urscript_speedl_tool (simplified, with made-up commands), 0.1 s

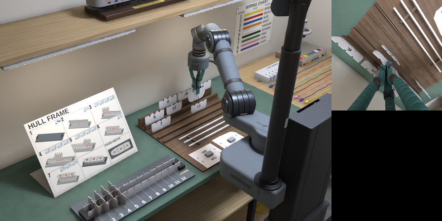R 159 1002 1807, -1 100 1, 66 2 -75, 5. Base. Camera 1125, 0 53 85, 100 -1 0

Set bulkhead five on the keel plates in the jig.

speedl(in_tool([-0.146, 0.166, 0.000, -0.07, -0.02, -0.33]), a=5)
rq_move(255)
set_base([0.000, 0.000, 0.00])
